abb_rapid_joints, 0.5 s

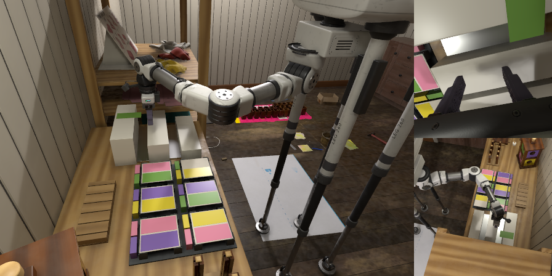R joints -30 84 81 87 -84 -97 -56, 799 -131 153, 0 -2 -100, 1 -100 2, 62. Torso joints 661. Base. Camera 753 798 659, -18 -82 -55, -98 19 4
MoveAbsJ [-30.0,83.9,81.3,86.6,-83.8,-97.1,-56.5], vmax, fine, tool0;
g_MoveTo 61.8;
Set_torso [661.1];
Set_base [0.0,0.0,0.0];

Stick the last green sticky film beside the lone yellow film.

MoveAbsJ [-14.9,86.2,81.3,67.3,-83.1,-95.6,-52.5], vmax, fine, tool0;
Set_base [0.1,0.0,0.0];
